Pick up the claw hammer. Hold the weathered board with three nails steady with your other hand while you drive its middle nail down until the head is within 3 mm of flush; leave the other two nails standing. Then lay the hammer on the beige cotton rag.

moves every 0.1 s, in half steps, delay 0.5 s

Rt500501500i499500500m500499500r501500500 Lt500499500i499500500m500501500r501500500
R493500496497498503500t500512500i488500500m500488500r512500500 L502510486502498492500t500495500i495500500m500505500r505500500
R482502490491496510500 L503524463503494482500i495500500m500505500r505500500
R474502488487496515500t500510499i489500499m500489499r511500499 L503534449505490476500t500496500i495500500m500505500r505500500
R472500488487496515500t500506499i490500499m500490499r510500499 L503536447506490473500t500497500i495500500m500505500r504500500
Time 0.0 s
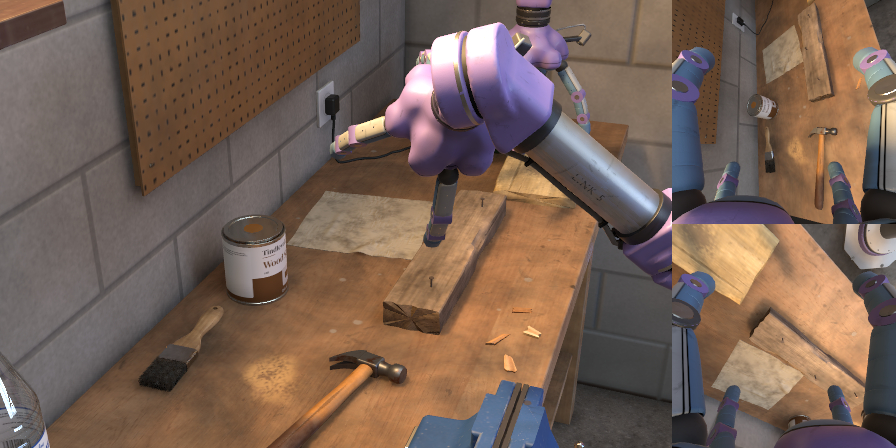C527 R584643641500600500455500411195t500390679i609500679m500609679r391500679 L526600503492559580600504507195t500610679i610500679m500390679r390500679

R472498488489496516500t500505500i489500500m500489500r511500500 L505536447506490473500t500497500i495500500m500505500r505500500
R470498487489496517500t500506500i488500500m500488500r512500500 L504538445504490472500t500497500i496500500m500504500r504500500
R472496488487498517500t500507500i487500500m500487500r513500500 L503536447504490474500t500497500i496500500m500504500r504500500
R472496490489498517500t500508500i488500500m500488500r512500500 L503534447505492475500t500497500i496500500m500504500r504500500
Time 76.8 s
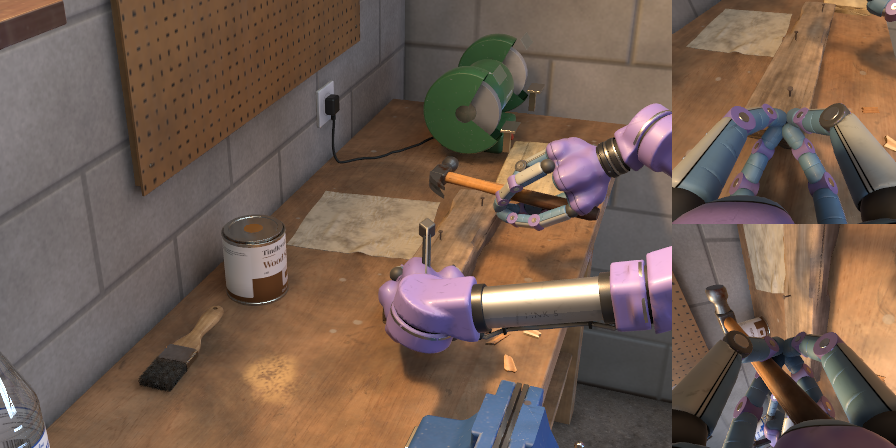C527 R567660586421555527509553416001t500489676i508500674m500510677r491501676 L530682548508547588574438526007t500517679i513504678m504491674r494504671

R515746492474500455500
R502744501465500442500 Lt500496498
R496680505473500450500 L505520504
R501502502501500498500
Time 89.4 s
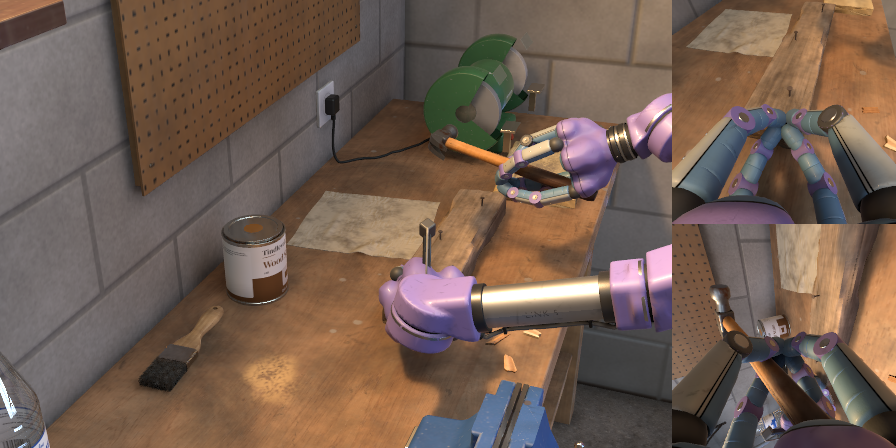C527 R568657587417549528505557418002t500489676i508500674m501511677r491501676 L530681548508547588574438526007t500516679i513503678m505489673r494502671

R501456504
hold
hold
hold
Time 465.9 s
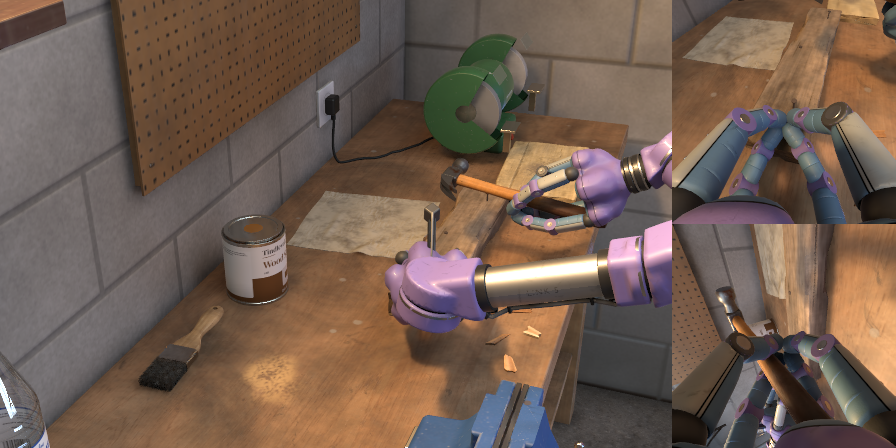C527 R574664589415544529500555417006t500486680i511499679m500512679r484507680 L532680558506546589573438527009t500518678i512503678m503489674r494503673

Ri499501500
Rt500504498m500496498r506493497
Ri498501499
Rm500497498
Ri499501499
Ri498501499
Rm500496498
Ri497501499m500495498r507494497
Rt500505498
Lr493492503
Rt500504498i498501499m500496498
Rm500497498r506493497
Ri499501499
Rt500503498
Rm500497499r505493498
hold
Rt500504498i498501499m500496498r506493497
Ri497501499r507494497
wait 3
Ri498501499
Rm500497498r506493497
Ri499501499
hold
hold
Rt500505498i497501499m500495498r507494497
Ri496501498m500494497r508494496
hold
Rm500495498
Rt500504498i498501499m500496498r507493497
Rm500497498r506493497
Rt500503498i499501499
hold
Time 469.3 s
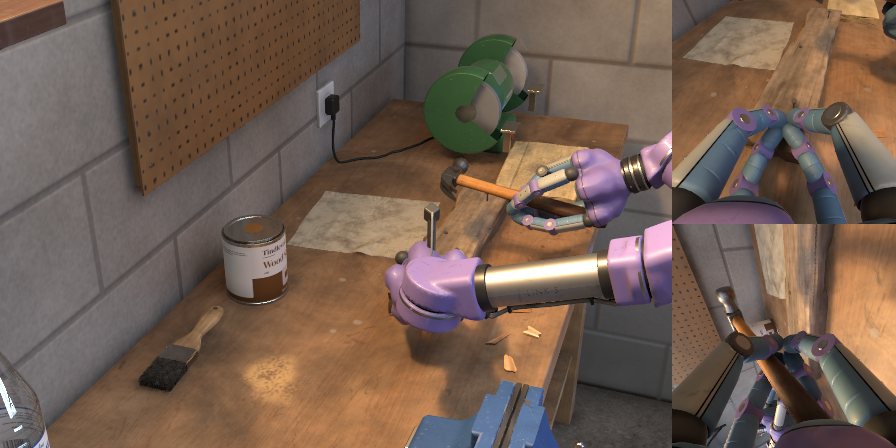C527 R574664589415544529500555417006t500486680i511499679m500512679r484507680 L532680558506546589573438527009t500518678i512503678m503489674r494503673

Rm500497499r505493498
Rt500504498i497501499m500496498r506493497
Rt500506497i495501498m500494497r509493496
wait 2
Ri497501498r508493496
Rt500505498m500495498r507493497
Rt500504498i498501499m500496498
hold
Rm500497498r506493497
Ri498501499
Rt500503498
Ri499501500m500497499r505493498
Rt500504498i498501499r506493497
Rt500505498i496501498m500495498r508493496
hold
Ri497501499r507493497
Rt500504498i498501499m500496498
Rm500497498r506493497
Rt500503498
Ri499501499
Rm500498499r505493498
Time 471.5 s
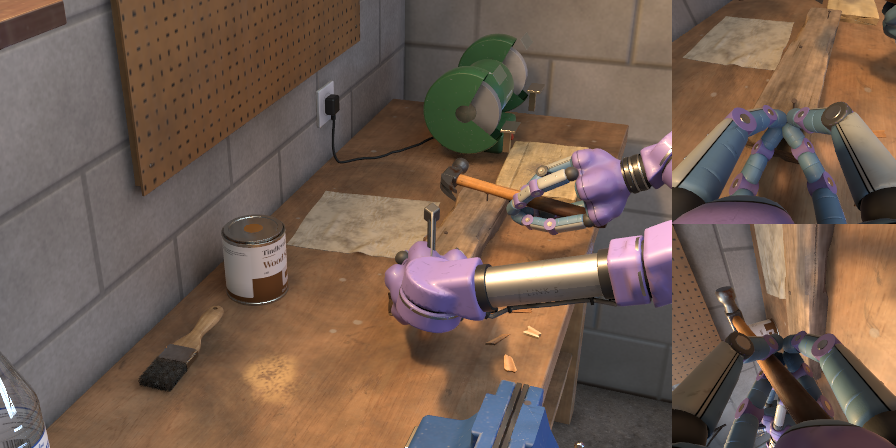C527 R574664589415544529500555417006t500486680i511499679m500511679r484507680 L532680558506546589573438527009t500518678i512503678m503489674r494503673

Rt500504498i498501499m500497498r506493497
Rt500505497i496501498m500495497r508493496
Ri495501498m500494497
Rt500506497i495501497m500493497r509493495
Rt500507497i493501497m500492496r511494495
hold
Ri494501497
Rt500505497i496501498m500494497r509493496
Rt500505498i497501498m500496498r508493496
Rt500504498i498501499r507493497
Ri498501499m500497498r506493497
Rt500504498i498501499
Rm500497499
Rt500503498i499501499m500497499
Rr505493498
Rm500498499
hold
Lr492492504
Rm500497498r506493497
Ri498501499
Rt500504498
Ri497501499m500496498r507493497
Rt500505498m500495498r508493497
Ri496501498r508493496
hold
Rt500504498i497501499m500496498r507493497
Ri498501499m500497498r506493497
hold
Rt500503498
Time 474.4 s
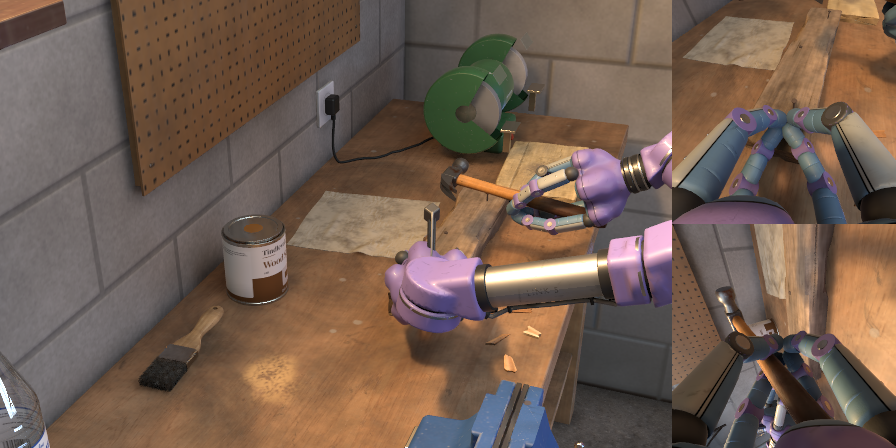C527 R574664589415544529500555417005t500486680i511499679m500511679r484507681 L532680558506546589573438527009t500518678i512503678m503489674r494503673

Ri499501499m500498499r505493498
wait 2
Ri498501499m500497498r506493497
Rt500504498i497501499m500496498r507493497
hold
Rt500505498i496501498
Ri497501498
Rt500504498 Lt500499499
Ri498501499r506493497
Rm500497499
Rt500503498i499501499 Lt500498499
Rm500498499
Rr505493498
R497496503t500504498i497501499m500497498r506493497 L506516500t500499499i499499498m495495502r491492504
R489494509499502502500t500505498i495501498m500495497r508493496 L506508500502502499500t500507500i508499500m495486504r482492505
R480494517498504499500m500494497r509493496 L506500495t500519501i522499501m495473505r469492506
R475494520499504498500 L502488486t500523501i528499502m496467505r463493506
R475492522499506498500m500496498r508493497 L499478475i522499501m497470504r464495506
R467490528497508495500t500504498i497501499r507493497 L497472462500500500500t500507500m498478503r471495505
